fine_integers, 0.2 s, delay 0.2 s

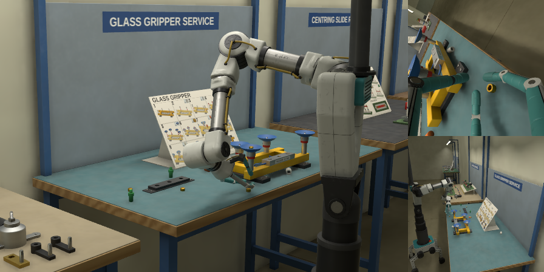R 366 -267 45, -27 -85 -45, 14 43 -89, 26, tips 0 -20 199, 17 10 200, -17 10 200. Base. Camera -273 1604 618, 39 -90 -21, -92 -40 2
36565,-26726,4488,-3930,-25161,15438,2624,0,-1951,19915,1693,993,19966,-1671,988,19975,0,0,0

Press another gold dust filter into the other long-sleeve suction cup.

36550,-26747,3699,-3926,-25178,15433,2644,0,-1956,19911,1688,982,19971,-1668,976,19979,1,5,-2
